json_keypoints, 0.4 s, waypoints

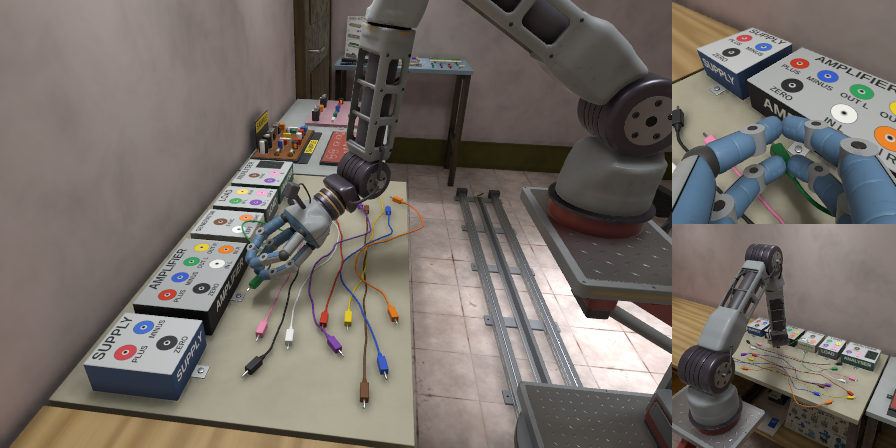R 857 160 69, 67 55 -50, 65 -76 4, 0, tips 18 -8 145, 18 5 146, -18 10 148, -18 -6 147. Base. Camera 659 776 514, 9 -86 -49, -99 -11 2
{"arm": {"points": [776.3, 94.2, 129.1, 850.3, 167.8, 68.9, 863.3, 152.6, 69.7], "thumb": [18.4, -7.7, 145.4], "index": [18.4, 5.3, 145.8], "middle": [-18.4, 10.2, 147.9], "ring": [-18.4, -6.3, 146.7]}, "base": [0.0, 0.0, 0.000]}

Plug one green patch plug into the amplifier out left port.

{"arm": {"points": [771.8, 92.6, 92.6, 850.7, 166.6, 39.8, 863.0, 150.8, 39.8], "thumb": [18.4, -4.7, 145.3], "index": [18.4, 1.8, 144.5], "middle": [-18.4, 2.5, 144.5], "ring": [-18.4, 0.2, 144.1]}, "base": [0.0, -0.4, 0.000]}
